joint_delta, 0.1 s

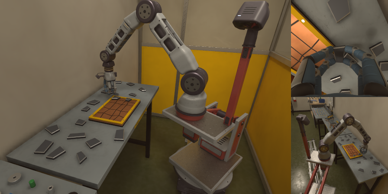R joints 66 35 103 0 42 31, 526 -512 62, 0 -1 -100, -13 -99 1, 26, tips 18 -21 146, 18 20 145, -18 17 145, -18 -18 145. Torso joints 361. Base. Camera 1051 476 546, -59 -68 -43, -76 65 2

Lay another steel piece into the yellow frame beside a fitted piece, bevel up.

R490446603503456335485t500509497i500487496m500491497r500510497 B500500500
